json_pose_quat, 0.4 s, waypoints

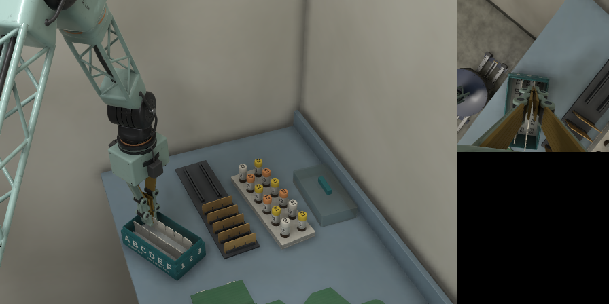R 592 -427 74, 0 0 -100, 49 -87 0, 1. Base. Camera -511 -268 1165, 73 -25 -63, -35 -94 -3
{"arm": {"position": [0.592, -0.427, 0.074], "rotation": [0.001, -0.967, -0.255, 0.000], "gripper": 0.001}, "base": [0.000, 0.000, 0.000]}

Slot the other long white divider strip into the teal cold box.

{"arm": {"position": [0.592, -0.427, 0.057], "rotation": [-0.001, -0.968, -0.251, -0.002], "gripper": 0.000}, "base": [-0.001, 0.000, 0.000]}
